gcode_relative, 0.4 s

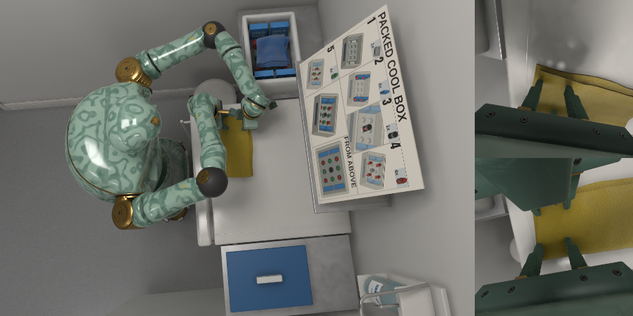R 443 103 32, 35 2 -94, 4 -100 0, 41. L 515 96 31, -18 0 -98, 4 -100 -1, 41. Base. Camera 470 -306 1277, 1 21 -98, 100 -5 0

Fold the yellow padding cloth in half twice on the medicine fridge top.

T1 G91 G1 X-0.3 Y0.3 Z-2.0 A-0.5 B0.1 C-0.1 S40.7
T2 G91 G1 X-0.5 Y-0.2 Z-2.0
